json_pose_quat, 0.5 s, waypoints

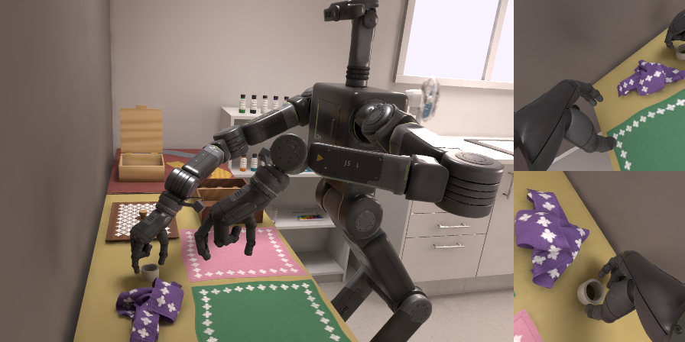R 572 121 38, 0 0 -100, 87 50 0, 35, tips 15 13 125, 15 82 126, 7 44 74, -10 40 66, -21 39 59. L 431 396 212, 0 1 -100, -100 0 0, 67, tips 15 -6 125, 24 -87 126, 7 -88 126, -10 -40 66, -21 -39 59. Base. Camera 589 1107 587, -27 -92 -28, -96 25 7
{"right": {"position": [0.572, 0.121, 0.038], "rotation": [0.001, 0.500, 0.866, 0.000], "gripper": 0.035, "thumb": [0.015, 0.013, 0.125], "index": [0.015, 0.082, 0.126], "middle": [0.007, 0.044, 0.074], "ring": [-0.010, 0.040, 0.066], "little": [-0.021, 0.039, 0.059]}, "left": {"position": [0.431, 0.396, 0.212], "rotation": [0.003, -0.707, 0.707, 0.001], "gripper": 0.067, "thumb": [0.015, -0.006, 0.125], "index": [0.024, -0.087, 0.126], "middle": [0.007, -0.088, 0.126], "ring": [-0.010, -0.040, 0.066], "little": [-0.021, -0.039, 0.059]}, "base": [0.000, 0.000, 0.000]}

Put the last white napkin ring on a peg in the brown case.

{"right": {"position": [0.572, 0.121, 0.030], "rotation": [0.001, 0.500, 0.866, 0.001], "gripper": 0.030, "thumb": [0.015, 0.018, 0.125], "index": [0.015, 0.076, 0.126]}, "left": {"position": [0.430, 0.396, 0.212], "rotation": [0.008, -0.708, 0.706, -0.001], "index": [0.024, -0.088, 0.126], "ring": [-0.010, -0.040, 0.065], "little": [-0.021, -0.040, 0.058]}, "base": [-0.001, 0.000, 0.000]}
